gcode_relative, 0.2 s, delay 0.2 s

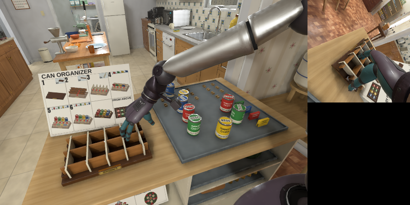R 452 327 119, 22 -2 -98, -26 96 -8, 96, tips 15 -11 123, 24 103 125, 6 105 125, -10 40 66, -21 39 60. Base. Camera 32 382 528, 79 -22 -57, -30 -95 -5

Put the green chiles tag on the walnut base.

G91 G1 X5.1 Y-37.8 Z4.2 A0.6 B0.8 C-5.2 S65.3
M100 (index) -0.1 -9.6 0.3
M100 (middle) 0.0 -9.3 0.0
